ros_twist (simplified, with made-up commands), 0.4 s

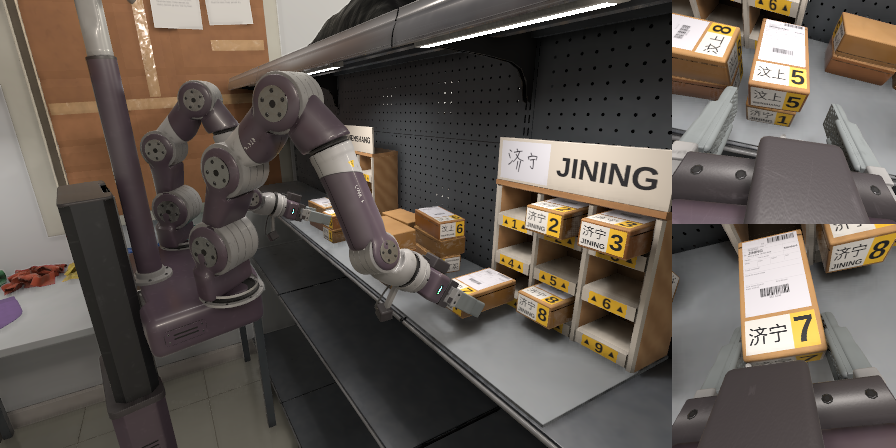R 393 -495 53, 80 -14 -59, -18 -98 -1, 73. L 422 44 92, 91 -9 -40, -10 -100 1, 91. Base. Camera -146 -903 423, 53 79 -31, 82 -57 -6

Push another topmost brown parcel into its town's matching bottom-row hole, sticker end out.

right_twist: {linear: {x: 0.000, y: -0.001, z: 0.000}, angular: {x: 0.00, y: 0.00, z: 0.00}}
right_gripper: {position: 0.070}
left_twist: {linear: {x: 0.005, y: 0.003, z: -0.003}, angular: {x: 0.00, y: 0.02, z: 0.01}}
left_gripper: {position: 0.091}
cmd_vel: {linear: {x: 0.000, y: 0.000}, angular: {z: 0.000}}
